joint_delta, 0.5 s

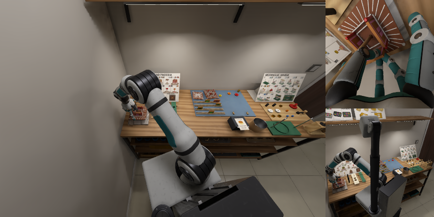R joints -24 47 86 -16 43 -35, 655 210 1001, 15 -13 -98, 35 93 -7, 3, tips 0 -10 146, 89 -29 145, 6 7 147, -6 7 146, -90 -29 145. Torso joints 821. Base. Camera 14 162 1761, 58 -22 -78, -35 -94 0

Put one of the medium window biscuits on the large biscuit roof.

R501515494501494499499t501518489i501500500m491488491r511480484l500500500 B500500500
